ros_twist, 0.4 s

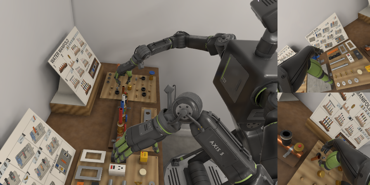R 541 -311 910, 0 0 -100, 100 -3 0, 31, tips 15 24 124, 24 69 125, 6 70 126, -10 40 66, -21 39 60. L 519 298 1113, 0 0 -100, -100 0 0, 96, tips 15 12 123, 21 -106 124, 4 -106 125, -13 -107 122, -28 -104 102. Base. Camera 584 650 1635, -11 -76 -64, -99 8 8

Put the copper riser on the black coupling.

right_twist: {linear: {x: 0.001, y: 0.002, z: -0.013}, angular: {x: 0.00, y: 0.00, z: 0.00}}
right_gripper: {position: 0.031}
right_thumb: {thumb_x: 0.000, thumb_y: 0.000, thumb_z: 0.000}
right_index: {index_x: 0.000, index_y: 0.000, index_z: 0.000}
right_middle: {middle_x: 0.000, middle_y: 0.000, middle_z: 0.000}
right_ring: {ring_x: 0.000, ring_y: 0.000, ring_z: 0.000}
right_little: {little_x: 0.000, little_y: 0.000, little_z: 0.000}
left_twist: {linear: {x: 0.000, y: 0.000, z: 0.000}, angular: {x: 0.00, y: 0.00, z: 0.00}}
left_gripper: {position: 0.096}
left_thumb: {thumb_x: 0.000, thumb_y: 0.000, thumb_z: 0.000}
left_index: {index_x: 0.000, index_y: 0.000, index_z: 0.000}
left_middle: {middle_x: 0.000, middle_y: 0.000, middle_z: 0.000}
left_ring: {ring_x: 0.000, ring_y: 0.000, ring_z: 0.000}
left_little: {little_x: 0.000, little_y: 0.000, little_z: 0.000}
cmd_vel: {linear: {x: 0.000, y: 0.000}, angular: {z: 0.000}}
